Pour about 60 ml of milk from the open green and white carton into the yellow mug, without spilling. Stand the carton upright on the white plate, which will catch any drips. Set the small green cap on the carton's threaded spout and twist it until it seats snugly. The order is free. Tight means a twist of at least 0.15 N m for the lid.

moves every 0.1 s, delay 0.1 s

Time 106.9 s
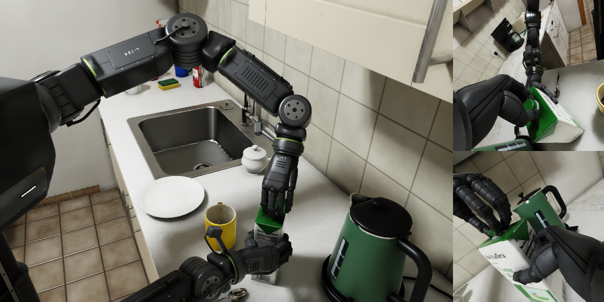C531 R522643394527525593596500472054t513506605i518572606m503573605r490573602l477572592e427627316 L523625397501600499539501592018t515475603i518446605m503444605r489450602l476449592e477552454

L499501499500512500500t499474489i499518493m501511495
L499501499500509500500
Lt497476490i497517494m501510496
L498501500t496476490i498516494
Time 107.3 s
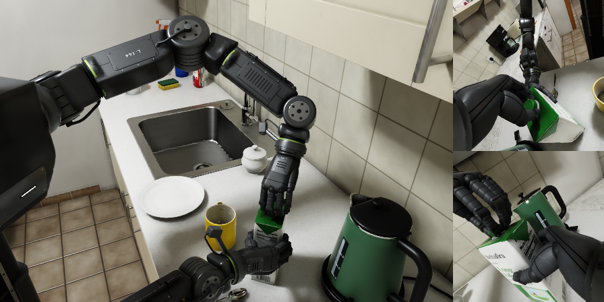C531 R522643394527525593596500472054t513505605i518572606m503573605r490572602l477572592e427627316 L523625397500600499548501588017t516475603i519446605m503445605r489450602l476449592e478553451

hold
Lt496477491
L499501500501502500500
L499501500501508500500
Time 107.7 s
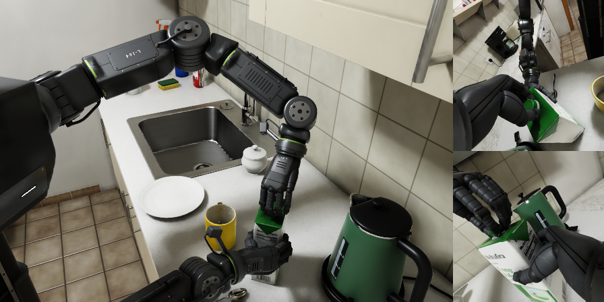C531 R522643394528525593596500472054t513505605i518572606m503573605r490572602l477572592e427627316 L523625397500600499549501587018t516476603i519446605m503445605r489450602l476449592e478553451

L499501500501513500500t495476491
L498501499500512500500
Lt494475490
hold
